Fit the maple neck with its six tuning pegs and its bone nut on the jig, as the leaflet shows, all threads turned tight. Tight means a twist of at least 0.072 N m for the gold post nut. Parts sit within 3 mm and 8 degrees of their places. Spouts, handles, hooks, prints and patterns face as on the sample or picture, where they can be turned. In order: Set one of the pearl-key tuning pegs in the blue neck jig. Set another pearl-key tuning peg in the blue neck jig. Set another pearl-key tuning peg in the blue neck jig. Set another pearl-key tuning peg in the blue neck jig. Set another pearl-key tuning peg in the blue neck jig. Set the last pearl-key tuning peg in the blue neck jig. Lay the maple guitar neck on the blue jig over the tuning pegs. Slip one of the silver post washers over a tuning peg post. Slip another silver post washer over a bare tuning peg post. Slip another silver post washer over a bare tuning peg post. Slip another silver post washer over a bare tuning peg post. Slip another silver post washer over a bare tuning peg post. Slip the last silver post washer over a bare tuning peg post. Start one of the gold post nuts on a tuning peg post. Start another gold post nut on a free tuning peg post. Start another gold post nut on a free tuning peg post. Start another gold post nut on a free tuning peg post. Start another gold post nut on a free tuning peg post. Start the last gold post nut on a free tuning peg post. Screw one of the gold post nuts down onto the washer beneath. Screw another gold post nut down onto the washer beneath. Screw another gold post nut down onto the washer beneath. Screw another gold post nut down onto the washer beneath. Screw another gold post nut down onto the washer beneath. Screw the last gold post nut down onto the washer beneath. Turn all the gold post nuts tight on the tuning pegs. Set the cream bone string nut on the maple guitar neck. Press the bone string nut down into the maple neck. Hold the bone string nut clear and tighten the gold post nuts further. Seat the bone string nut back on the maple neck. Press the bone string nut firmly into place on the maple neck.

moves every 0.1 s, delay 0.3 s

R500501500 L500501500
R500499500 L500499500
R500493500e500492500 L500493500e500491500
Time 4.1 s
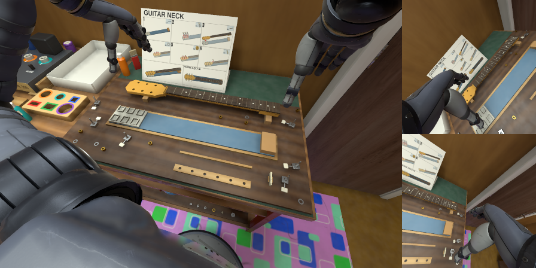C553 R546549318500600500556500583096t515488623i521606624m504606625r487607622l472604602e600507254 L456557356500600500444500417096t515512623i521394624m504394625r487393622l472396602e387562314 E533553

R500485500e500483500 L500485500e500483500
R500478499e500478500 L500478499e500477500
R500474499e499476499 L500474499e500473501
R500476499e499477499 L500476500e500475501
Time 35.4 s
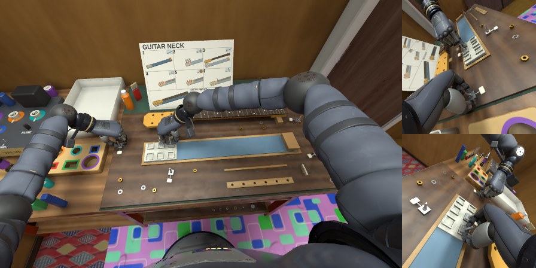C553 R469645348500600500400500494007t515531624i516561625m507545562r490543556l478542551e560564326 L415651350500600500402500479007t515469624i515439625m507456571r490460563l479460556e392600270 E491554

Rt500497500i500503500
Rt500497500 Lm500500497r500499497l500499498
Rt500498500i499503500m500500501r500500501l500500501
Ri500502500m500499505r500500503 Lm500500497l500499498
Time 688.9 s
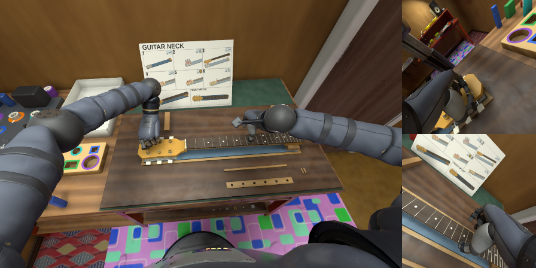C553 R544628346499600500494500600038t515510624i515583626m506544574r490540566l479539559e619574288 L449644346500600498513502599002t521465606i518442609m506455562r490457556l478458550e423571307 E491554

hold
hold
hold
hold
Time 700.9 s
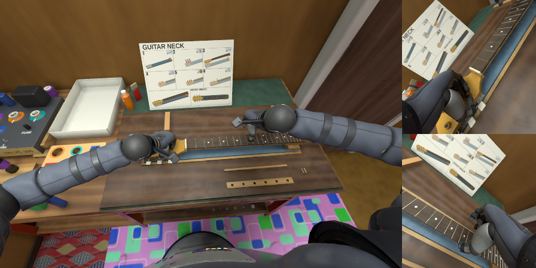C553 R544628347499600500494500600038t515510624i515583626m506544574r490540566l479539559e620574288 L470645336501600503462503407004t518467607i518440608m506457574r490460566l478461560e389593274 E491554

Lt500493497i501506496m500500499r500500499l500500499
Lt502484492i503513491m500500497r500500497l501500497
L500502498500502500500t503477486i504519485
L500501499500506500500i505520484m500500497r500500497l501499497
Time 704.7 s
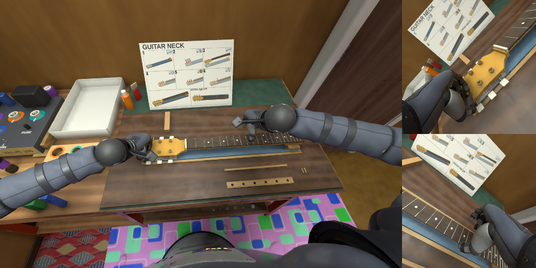C553 R544628347499600500494500600038t515510624i515583626m506544574r490540566l479539559e620574288 L449644335500600503481503402003t517467606i518441608m506456574r490460566l479461559e378587264 E491554

Lt502484492i503514490m500500497r500500497l500500498
L500501499500502499500t503477487i505520485l501500497
L500501500500506499500t503479487m500500497r500500497
L500501500500512500500t503478487i505522485m500500497r500500497l501499497
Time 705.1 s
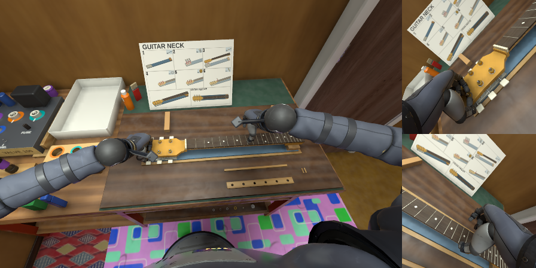C553 R544628346499600500494500600038t515510624i515583626m506544574r490540566l479539559e620574288 L449644335500600503481503402004t517468606i518442608m506456573r490460565l478461559e378587264 E491554

L501502500500517500500t503477485i505523483m500500497r500500497
L501502500500521500500m500500497r500500497l500500498
L502502499500523500500m500500497r500499497l500500498
L503502499500523500500
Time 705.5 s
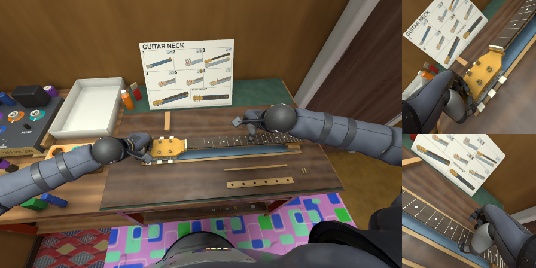C553 R544628346499600500494500600038t515510624i515583626m506544574r490540566l479539559e620574288 L449644335501600502466503406003t519467607i518442609m506456569r490460561l479460555e376584264 E491554

L503502498499523500500t499477485m500500497r500499498l500499498
L503502498500521500500
L503502498500517500500
L503502497500512500500m500499498r499499499l500499499e500491506
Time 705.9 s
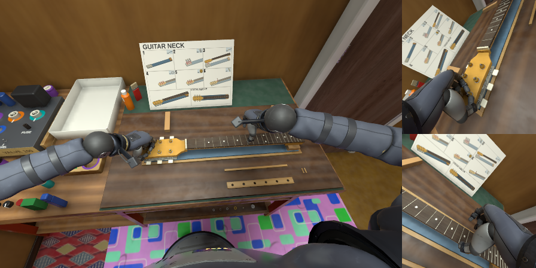C553 R544628346500600500494500600038t515510624i515583626m506544574r490540566l479539559e620574288 L450644335501600502437502422003t521467607i518442609m506456565r490459558l479460553e374578265 E491554

hold
L502502498
Lr500498499
hold
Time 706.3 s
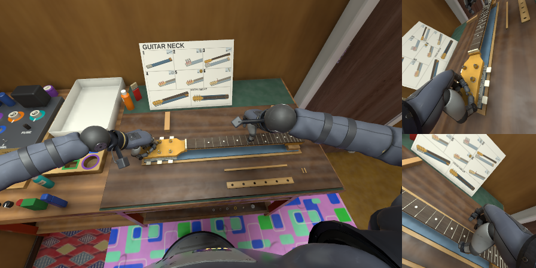C553 R544628346499600500494500600038t515510624i515583626m506544574r490540566l479539559e620574287 L450644335501600502425502434003t521467607i518442609m506455563r490458557l478458551e374574267 E491554

Lt499485492i503515491r500499500
L501502499499499500500t500497499i501503499r500501500
L501502499499497500500t500501500i500499500
L500501499500496500500t500503500i500497500r500501500
L500500500500497500500t500504500i499496500
L500496501500498500500t500505500i499493500m500501502r500501502l500501501
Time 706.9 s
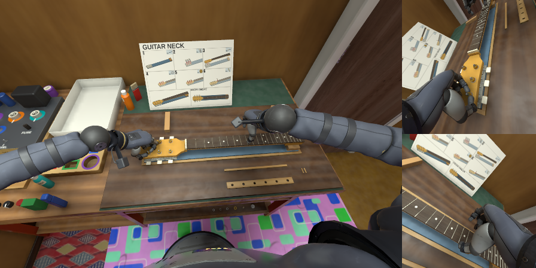C553 R544628346499600500494500600038t515510624i515583626m506544574r490540566l479539559e620574288 L450644335501600502426502433004t521467607i519442609m506455562r490457556l478458551e374574268 E491554

L504493501500497500500t498501499i499496499m500501506r500503503
L513494501500492500500i500498499m500502507r500501506l501502505
L521498501500488500500t498499500m500501507l501501504
L523501502500486500500t499499500m500500506r500500503
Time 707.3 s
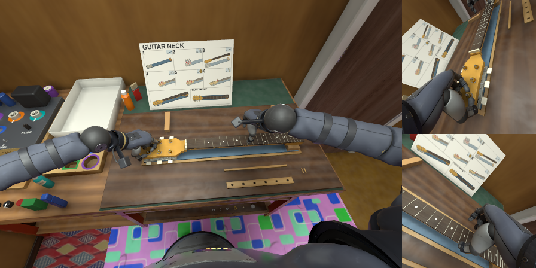C553 R544628346499600500494500600038t515510624i515583626m506544574r490540566l479539559e620574288 L450643335501600502428502430011t520472607i518436609m506456564r490459557l478459552e374575267 E491554

L519504502500488500500r500500502l500500502
L511508501501493500500r500500502
L504508500501497500500t499495500i500505500r500500503l500501503
L500506499500500500500m500500501
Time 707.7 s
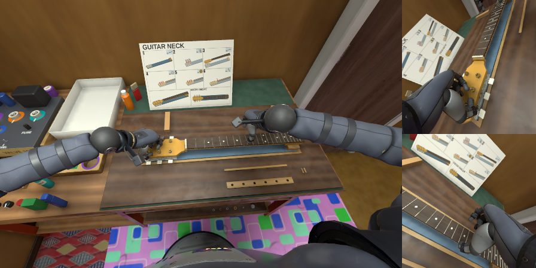C553 R544628346499600500494500600038t515510624i515583626m506544574r490540566l479539559e619574288 L459642335501600501443502418009t518470606i518436608m506457573r490460563l479460556e378581271 E491554

Li501505500
L500502500t500503500i501505500
Li500505500
Lt500500499i500502499
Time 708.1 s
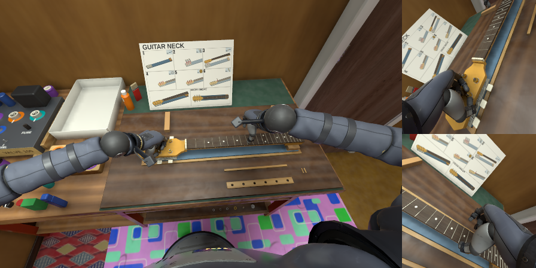C553 R544628347499600500494500600038t515510624i515583626m506544574r490540566l479539559e620574288 L460644336501600502445502417004t517467606i518440608m506457574r490460566l478461559e379583271 E491554

Lt501489495i502509493m500500498r500499498l501499499
Lt503480490i504516488m500500497r500500497l501499497
L500501499500502500500t503478487i505520485m500500497r500500497
L500502500500505500500m500500497r500500497l500500498
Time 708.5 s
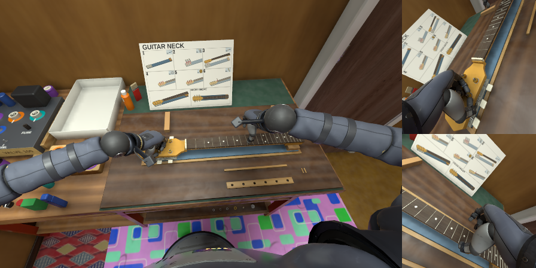C553 R544628346499600500494500600038t515510624i515583626m506544574r490540566l479539559e619574287 L460645336501600502445502417004t517469606i518443608m506457574r490460566l478461559e379583271 E491554

L500502500500509500500t503477486i505523484m500500497r500500497l500500498
L501502500500514500500m500500497r500500497l500500498
L501502499500518500500i505523483m500500497r500500497l501499498
L501503499500520500500
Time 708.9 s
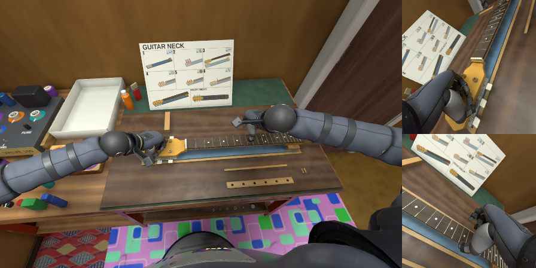C553 R544628347499600500494500600038t515510624i515583626m506544574r490540566l479539559e620574288 L460644336501600502439502421003t518467607i518442609m506457570r490460561l479460556e379581271 E491554

L502503498500520500500t501477484m500500497r500499497l500499498
L502503498500519500500e501487510
L502503497499518500500m500500497l500499498
L502502497499515500500
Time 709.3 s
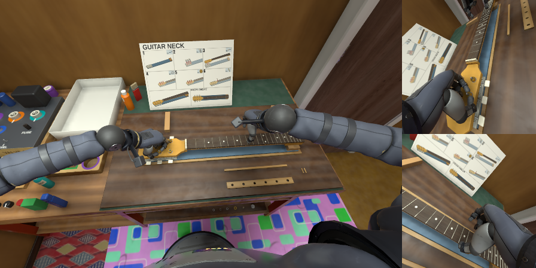C553 R544628346499600500494500600038t515510624i515583626m506544574r490540566l479539559e620574287 L460644336501600502422502437003t520467607i518442609m507457567r490460559l479460553e379576274 E491554

L502502497500510500500t499477485m500499498r499499499l500499499
L502502497500505500500
hold
hold
